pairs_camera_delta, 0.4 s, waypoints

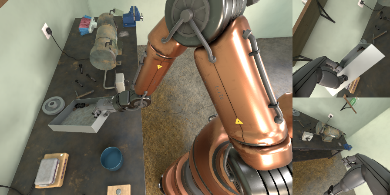R 298 -295 575, 2 57 82, -58 -67 47, 81, tips 13 -10 103, 18 89 104, 3 90 105, -11 90 102. L -175 70 604, -31 65 69, 94 33 12, 0, tips 11 -34 103, 18 -45 105, 6 -46 104, -10 -51 101. Camera 814, -1 -56 -82

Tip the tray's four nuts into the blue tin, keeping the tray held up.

R: position x=+1 y=+0 z=+0 rotation rx=+0.0 ry=+0.0 rz=+0.0 | L: position x=+13 y=+0 z=-50 rotation rx=-12.6 ry=+4.0 rz=-6.8 thumb thumb_x=+14 thumb_y=-36 thumb_z=-24 index index_x=-2 index_y=+24 index_z=-13 middle middle_x=-2 middle_y=+14 middle_z=-10 ring ring_x=+1 ring_y=+8 ring_z=-4
